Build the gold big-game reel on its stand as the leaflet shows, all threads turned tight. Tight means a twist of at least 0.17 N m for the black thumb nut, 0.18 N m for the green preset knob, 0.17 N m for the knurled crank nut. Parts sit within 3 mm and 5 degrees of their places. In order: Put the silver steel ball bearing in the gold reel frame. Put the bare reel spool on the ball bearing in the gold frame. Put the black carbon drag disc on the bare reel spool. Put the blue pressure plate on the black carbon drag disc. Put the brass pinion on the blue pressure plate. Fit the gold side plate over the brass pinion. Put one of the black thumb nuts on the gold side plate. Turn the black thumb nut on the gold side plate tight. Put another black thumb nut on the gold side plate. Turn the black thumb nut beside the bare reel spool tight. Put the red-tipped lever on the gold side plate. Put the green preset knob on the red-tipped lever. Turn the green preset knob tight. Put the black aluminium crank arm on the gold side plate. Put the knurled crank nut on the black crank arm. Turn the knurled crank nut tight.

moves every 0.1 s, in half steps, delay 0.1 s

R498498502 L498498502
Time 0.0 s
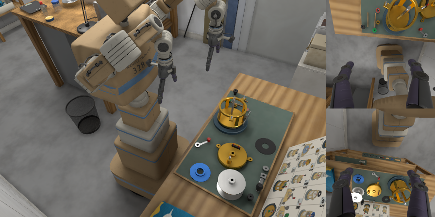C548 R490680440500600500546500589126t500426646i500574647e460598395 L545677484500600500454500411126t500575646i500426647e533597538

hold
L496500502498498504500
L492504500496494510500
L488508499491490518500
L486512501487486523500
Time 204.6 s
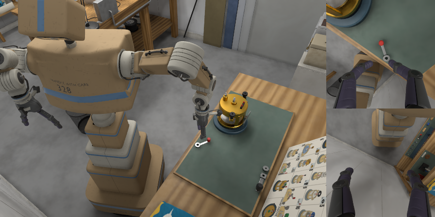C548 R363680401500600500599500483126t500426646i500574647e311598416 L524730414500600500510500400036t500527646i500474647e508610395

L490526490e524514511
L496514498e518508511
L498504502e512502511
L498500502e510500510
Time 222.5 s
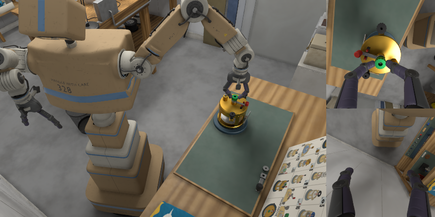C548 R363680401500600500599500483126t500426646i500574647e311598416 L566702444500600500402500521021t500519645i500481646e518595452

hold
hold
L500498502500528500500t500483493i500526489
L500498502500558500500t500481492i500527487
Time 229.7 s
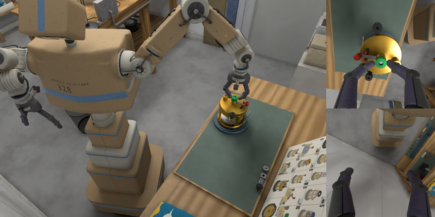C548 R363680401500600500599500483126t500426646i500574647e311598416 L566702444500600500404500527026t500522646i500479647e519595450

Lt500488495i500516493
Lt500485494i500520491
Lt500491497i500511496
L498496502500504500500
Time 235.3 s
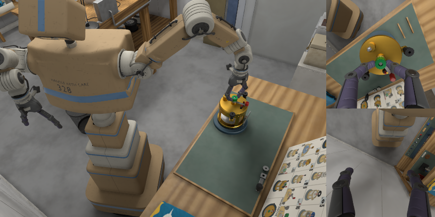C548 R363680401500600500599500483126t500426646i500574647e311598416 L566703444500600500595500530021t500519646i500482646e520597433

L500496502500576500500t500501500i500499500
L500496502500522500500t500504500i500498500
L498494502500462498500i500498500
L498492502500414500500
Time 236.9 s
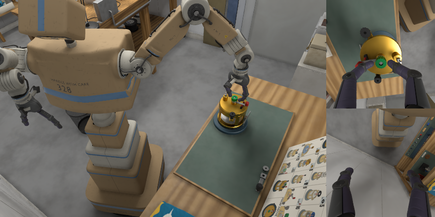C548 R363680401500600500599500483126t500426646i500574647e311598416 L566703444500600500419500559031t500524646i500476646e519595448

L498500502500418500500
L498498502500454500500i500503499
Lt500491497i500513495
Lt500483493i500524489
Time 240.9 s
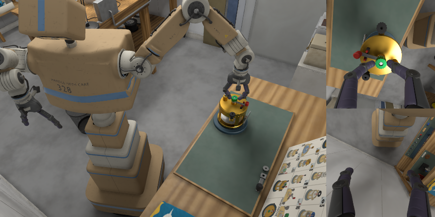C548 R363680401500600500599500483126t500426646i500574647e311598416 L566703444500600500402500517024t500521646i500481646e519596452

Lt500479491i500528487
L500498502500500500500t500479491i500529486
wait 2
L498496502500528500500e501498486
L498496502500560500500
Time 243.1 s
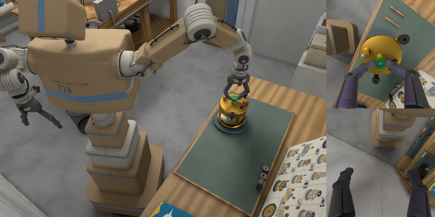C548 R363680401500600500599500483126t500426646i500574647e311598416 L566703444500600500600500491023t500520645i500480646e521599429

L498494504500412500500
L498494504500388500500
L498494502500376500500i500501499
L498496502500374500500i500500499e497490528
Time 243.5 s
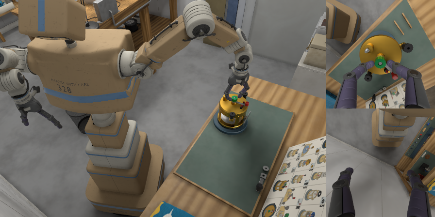C548 R363680401500600500599500483126t500426646i500574647e311598416 L566703444500600500592500539029t500523645i500478646e520597433

L498498502500372500500i500499500
L500498502500374500500
L498496502500372500500t500501501
L498496502500370500500i500499501e499498528
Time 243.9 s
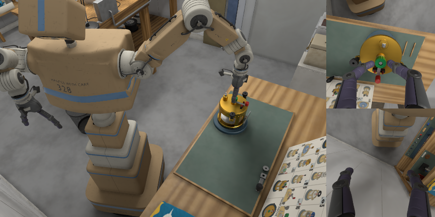C548 R363680400500600500599500483126t500426646i500574647e311598416 L566703444500600500529500596029t500523645i500478646e519596439

L498496502500370500500i500499501
L500498502500372500500
L500498502500374500500i500499500
L498500502500376500500t500495500i500505500e503506528
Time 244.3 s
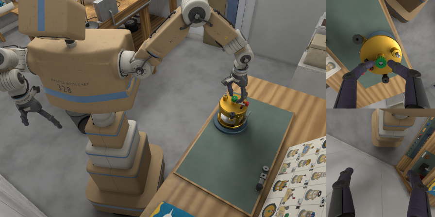C548 R363680400500600500599500483126t500426646i500574647e311598416 L566703444500600500443500582031t500524646i500476647e519595446

L498500502500394500500t500494498i500508498
L498500502500420500500t500496500i500505500
L498498502500456500500t500494498i500508497
Lt500486495i500518493
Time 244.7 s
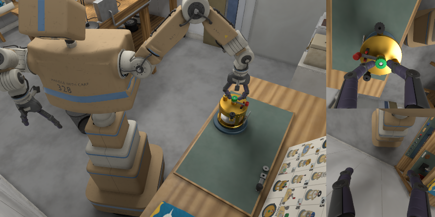C548 R363680401500600500599500483126t500426646i500574647e311598416 L566703444500600500402500522025t500522646i500480646e519596451

Lt500478490i500529486
L500498502
Lt500478491i500529486
hold
hold
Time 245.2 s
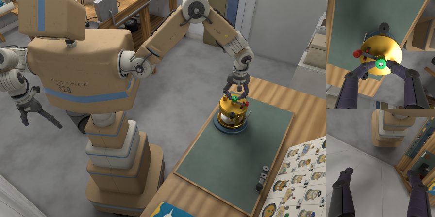C548 R363680401500600500599500483126t500426646i500574647e311598416 L566704444500600500401500514021t500519645i500482645e519597452

L500496502500522498500
L500496502500546498500t500468483i500542474
L500496502500570500500t500459474i500552459
L500496502500584500500t500459472i500552457e501498474
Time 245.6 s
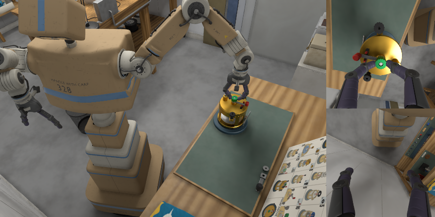C548 R363680401500600500599500483126t500426646i500574647e311598416 L566704444500600500406500534020t500519645i500482645e519596451

L500496502498594500500t500459472i500552457
L500496502498594500500
L500496502500596500500t500459473
L500496502500594498500e502500468
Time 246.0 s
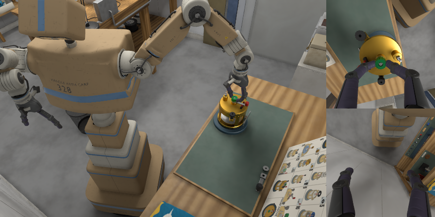C548 R363680401500600500599500483126t500426646i500574647e311598416 L566704444500600500445500583019t500518645i500482645e519596447

L500496502500594498500
L500496502500590500500
L500496502500576500500
L500496502500556500500
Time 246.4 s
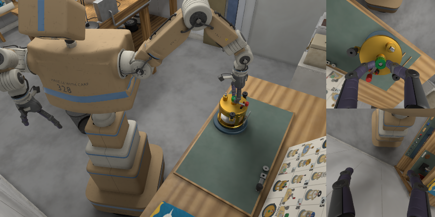C548 R363680400500600500599500483126t500426646i500574647e311598416 L566704444500600500504500600019t500518645i500482645e519596441

L500496502500548498500
L500494502500544498500
L500494502500544500500
L500496502500542500500
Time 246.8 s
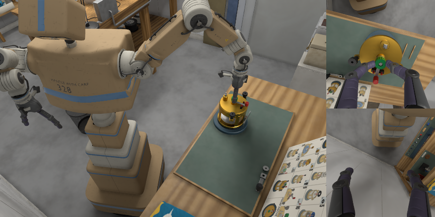C548 R363680401500600500599500483126t500426646i500574647e311598416 L566704444500600500536500593020t500518645i500482645e519596439

L500496502500534500500
L500494502500524500500
L498496502500494500500
hold
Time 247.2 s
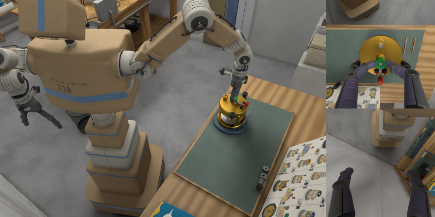C548 R363680400500600500599500483126t500426646i500574647e311598416 L566704444500600500553500585020t500518645i500482645e520596437

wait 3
Lt500471485i500540476
Lt500493498i500511497
Lt500501500i500499500
Lt500503500i500497500
hold
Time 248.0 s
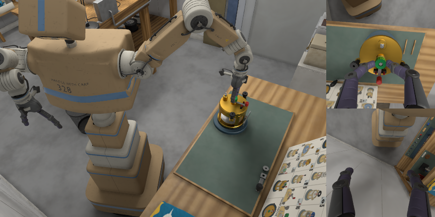C548 R363680401500600500599500483126t500426646i500574647e311598416 L566704444500600500547500588023t500520645i500481646e519596438

hold
hold
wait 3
L498474502
L498450502
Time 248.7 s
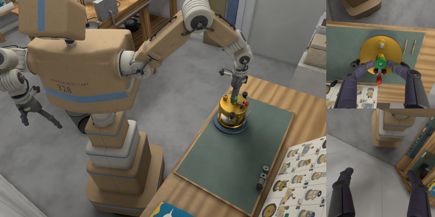C548 R363680401500600500599500483126t500426646i500574647e311598416 L566704444500600500547500588027t500522645i500479646e519596438

L498442504
L498448504t500501500i500498500
L498468502t500502501i500498501
L498486502
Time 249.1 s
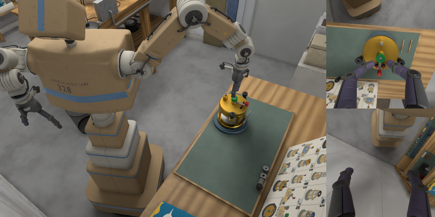C548 R363680401500600500599500483126t500426646i500574647e311598416 L566694444500600500547500588027t500522645i500478646e514591438

hold
Li500499500
B501501500
B506508500
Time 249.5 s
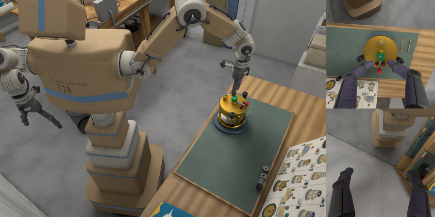C548 R363680400500600500599500483126t500426646i500574647e311598416 L566693444500600500547500588031t500524646i500477647e514591438

B514521501
B522533501
L508504494500500500500 B526538501
L506502496 B524535501
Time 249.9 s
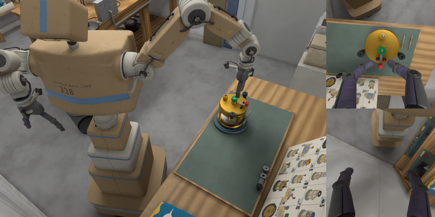C548 R369680395500600500599500484126t500426646i500574647e318598409 L572692439500600500547500588031t500524646i500476646e520591432

B518525501
hold
hold
hold
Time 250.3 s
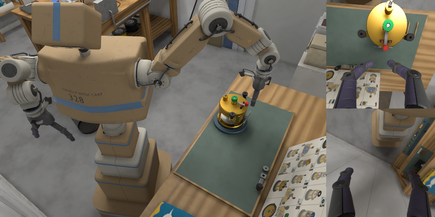C548 R380680384499600501599501484126t500426646i500574647e326598400 L582693429500600500547500588031t500524646i500476646e529590424

hold
hold
hold
hold
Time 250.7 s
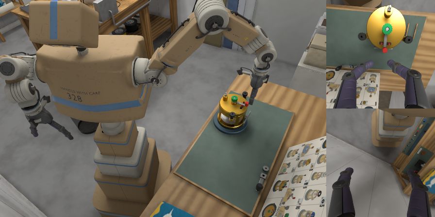C548 R378680385500600500599500484126t500426646i500574647e327598400 L581693430500600500547500588031t500524646i500476646e529591424

hold
L496480500
R500498502 L498472492t500505500i500495500
L499482476e495498480
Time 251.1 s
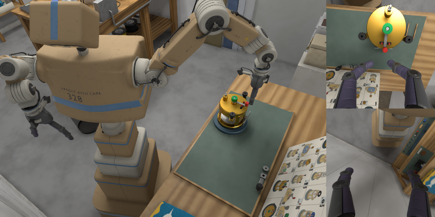C548 R378680386500600500599500484126t500426646i500574647e326598400 L581692430500600500547500588031t500524646i500476646e528590424

L496504458500502500500
L495528430t500502500
L492542410500504500500
L493552394
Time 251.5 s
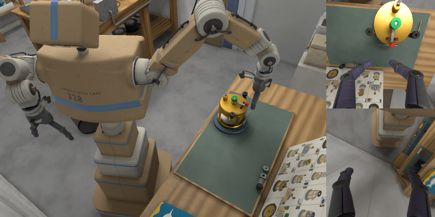C548 R378680385500600500599500484126t500426646i500574647e326598400 L581692421500600500548500588041t500529646i500471646e528591419

L491554385498504500500
L492556379498504500500
L492554381498504500500e521546441
L492556379498504500500e519554435
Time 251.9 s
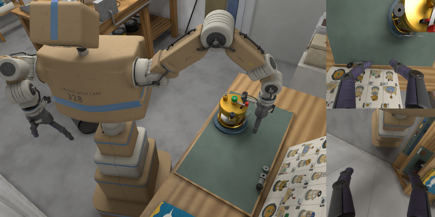C548 R379680385500600500599500484126t500426646i500574647e326598400 L580704398500600501550499586042t500529646i500471646e532597409

L492556381498504498500
L492556381498504498500
L492554383
L493548398498504500500
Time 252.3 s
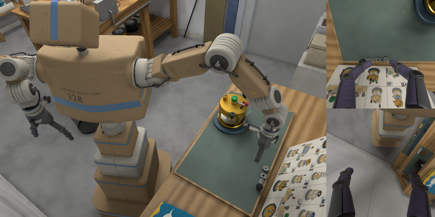C548 R378680385500600500599500484126t500426646i500574647e326598400 L578716373500600501553499585042t500529646i500471646e535609396

L494540414
L497534442
L498528466496502498500
L499518488
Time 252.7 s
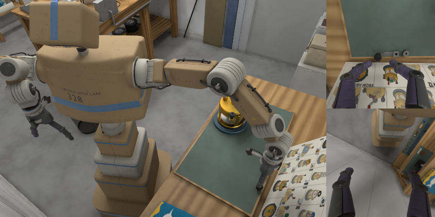C548 R378680385500600500599500484126t500426646i500574647e326598400 L577726354500600501554499584042t500529646i500471646e536622386

L498508498
L498502502
L498500502500500500500
hold
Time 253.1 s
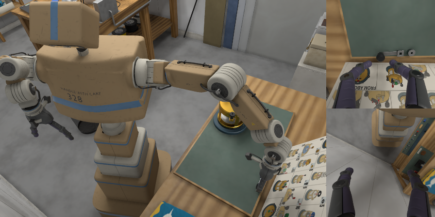C548 R378680385500600500599500484126t500426646i500574647e326598401 L577729352500600500555500584042t500529646i500471646e537625385

hold
L498496504
hold
L498498504
L498510504
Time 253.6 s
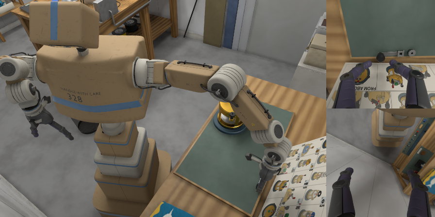C548 R378680385500600500599500484126t500426646i500574647e326598400 L577729352500600500555500584042t500529646i500471646e537625385

L500522504
L500528504
L498530504
L498528504
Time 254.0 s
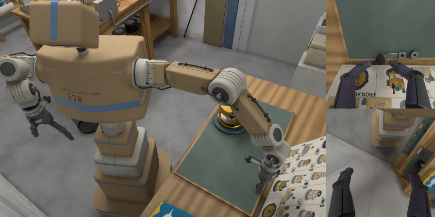C548 R379680385500600500599500484126t500426646i500574647e326598400 L577734353500600500555500584042t500529646i500471646e538629385

L498524504
L498512502
hold
hold
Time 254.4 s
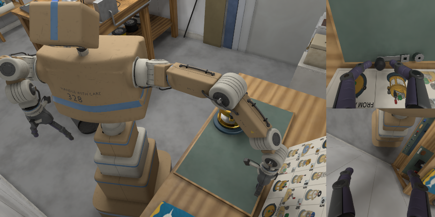C548 R379680385500600500599500484126t500426646i500574647e326598400 L577739353500600500554500584042t500529646i500471646e538633384

Lt500494500i500506500
Lt500488500i500512500
Lt500488500i500512500
Lt500496499i500505499
L498496504t500490496i500516494
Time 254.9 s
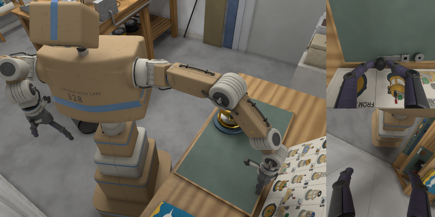C548 R378680385500600500599500484126t500426646i500574647e326598400 L577739353500600500555500584024t500520646i500479647e538633384

Lt500481491i500528487
Lt500477489i500532483
Li500531485
Lt500480492i500528487
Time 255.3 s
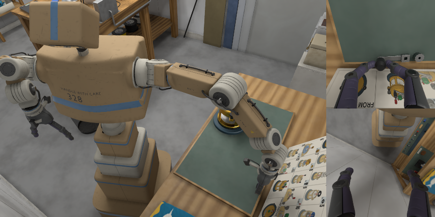C548 R379680385500600500599500484126t500426646i500574647e326598400 L577739353500600500555500584020t500518645i500482646e538633384

Lt500487495i500520492
Lt500491497i500514495
hold
hold
Li500514495e494504494
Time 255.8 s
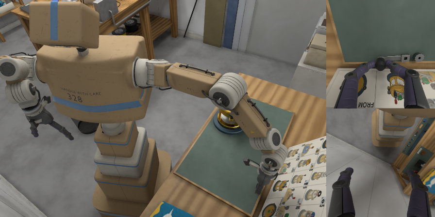C548 R378680385500600500599500484126t500426646i500574647e326598400 L577739353500600500555500584020t500519645i500482646e538633384

hold
Le489506485
L498480502
L498458504
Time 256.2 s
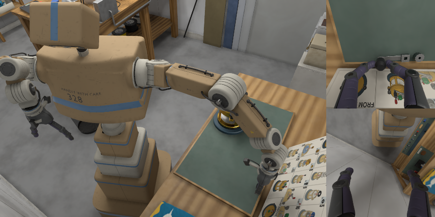C548 R378680385500600500599500484126t500426646i500574647e326598401 L577739353500600500554500584021t500519645i500482646e537633383

L497440514
L496430534
L495426560
L496426586t500487495i500518493
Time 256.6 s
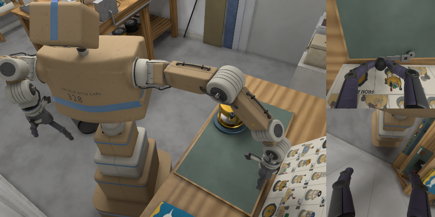C548 R378680385500600500599500484126t500426646i500574647e326598401 L577729355500600500555500584021t500519645i500482646e536624385

L495426604t500485494i500521492
L495424614t500482493i500524490
L494422620502502500500t500480492i500527488e476430549
L496420622t500479490i500530485e472436547
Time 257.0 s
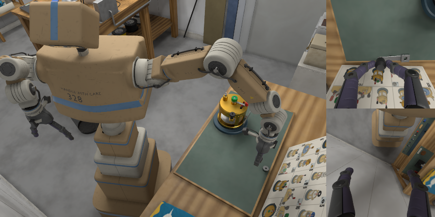C548 R378680386500600501599500484126t500426646i500574647e326598400 L576715374501600499554500584020t500518645i500482646e533607395

L495428608t500478490i500532484e474448541
L496440590e478460535
L491454570e479474519
L484470551e475496469
